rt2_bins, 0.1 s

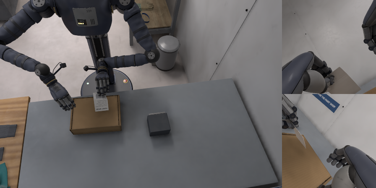R 544 -112 181, 27 23 -93, 76 54 36, 57, tips 14 11 124, 21 82 125, 4 83 125, -13 83 121, -27 86 109. L 508 53 197, 90 1 -43, -43 0 -90, 0, tips 15 -43 123, 20 -53 125, 3 -52 125, -11 -43 119, -27 -50 110. Base. Camera 1089 205 1196, -49 7 -87, 9 100 3

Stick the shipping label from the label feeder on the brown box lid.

0 128 128 128 128 128 128 104 128 128 128 128 128 128 128 128 128 128 128 128 128 128 128 128 119 127 128 128 128 254 128 128 128 128 128 128 128 128 128 128 128 128 128 128 128 128 128 128
